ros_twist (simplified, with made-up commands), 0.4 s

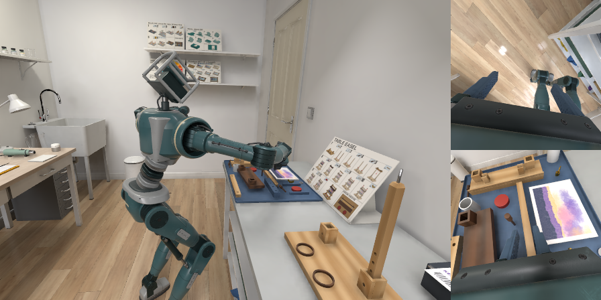R 515 -297 73, 39 58 -72, 84 -55 1, 29. L 330 332 134, 0 0 -100, 0 -100 0, 110. Base. Camera -469 -1020 514, 63 72 -28, 76 -65 3

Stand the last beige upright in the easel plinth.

right_twist: {linear: {x: 0.004, y: 0.007, z: -0.004}, angular: {x: 0.02, y: -0.01, z: 0.00}}
right_gripper: {position: 0.029}
left_twist: {linear: {x: 0.000, y: 0.000, z: 0.000}, angular: {x: 0.00, y: 0.00, z: 0.00}}
left_gripper: {position: 0.110}
cmd_vel: {linear: {x: 0.000, y: 0.000}, angular: {z: 0.000}}
